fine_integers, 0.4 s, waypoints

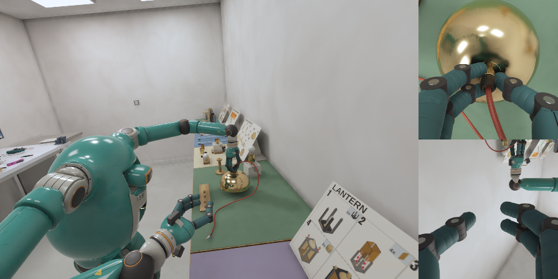R 422 -264 298, 57 82 0, -82 57 1, 28, tips 0 -23 146, 12 22 147, -12 22 147. L 594 240 134, 1 0 -100, 83 56 1, 3, tips 0 14 145, 12 -9 147, -12 -3 144. Base. Camera 453 -738 643, 1 95 -30, 99 -5 -10
42153,-26386,29799,-7443,14449,7527,2812,0,-2324,14556,1151,2198,14656,-1152,2198,14665,59361,23999,13393,14780,27639,51,268,0,1367,14468,1151,-941,14687,-1152,-281,14415,0,0,0

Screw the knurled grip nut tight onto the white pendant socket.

42100,-26362,29831,-7446,14444,7522,2824,0,-2335,14554,1152,2209,14650,-1151,2208,14659,59179,24138,13379,14803,27651,86,980,0,1830,14521,1152,-1347,14722,-1151,-741,14485,-1,2,1
